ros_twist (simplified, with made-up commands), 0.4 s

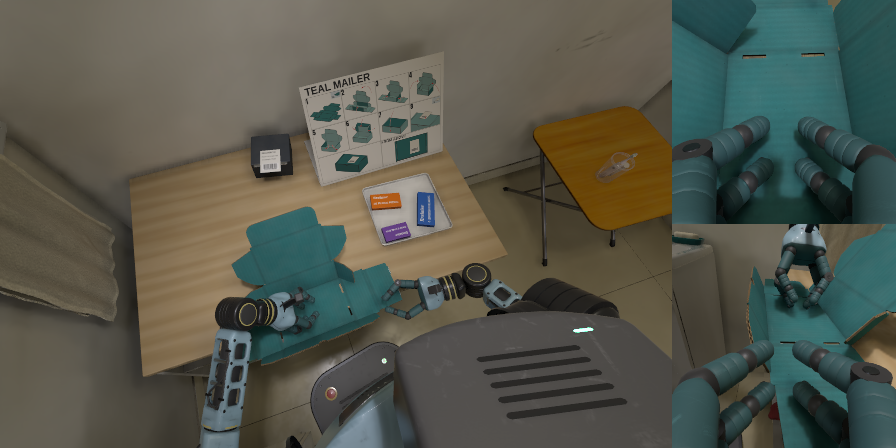R 252 -126 843, 29 93 -24, 96 -27 13, 13, tips 19 -15 132, 19 14 131, -19 15 131, -19 -15 131. L 342 64 828, -12 -60 -79, -98 19 0, 20, tips 18 18 131, 19 -18 132, -19 -16 131, -19 17 131. Base. Camera 152 75 1701, 38 -20 -90, -48 -87 -1

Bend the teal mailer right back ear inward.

right_twist: {linear: {x: -0.091, y: 0.097, z: -0.009}, angular: {x: -0.20, y: -0.13, z: -0.03}}
right_gripper: {position: 0.014}
right_thumb: {thumb_x: 0.000, thumb_y: 0.000, thumb_z: 0.000}
right_index: {index_x: 0.000, index_y: 0.003, index_z: 0.001}
right_middle: {middle_x: 0.000, middle_y: 0.000, middle_z: 0.000}
right_ring: {ring_x: 0.000, ring_y: 0.000, ring_z: 0.000}
left_twist: {linear: {x: -0.001, y: 0.000, z: 0.001}, angular: {x: 0.00, y: 0.00, z: 0.00}}
left_gripper: {position: 0.020}
left_thumb: {thumb_x: 0.000, thumb_y: 0.000, thumb_z: 0.000}
left_index: {index_x: 0.000, index_y: 0.000, index_z: 0.000}
left_middle: {middle_x: 0.000, middle_y: -0.005, middle_z: 0.000}
left_ring: {ring_x: 0.000, ring_y: 0.003, ring_z: 0.000}
cmd_vel: {linear: {x: 0.000, y: 0.000}, angular: {z: 0.000}}
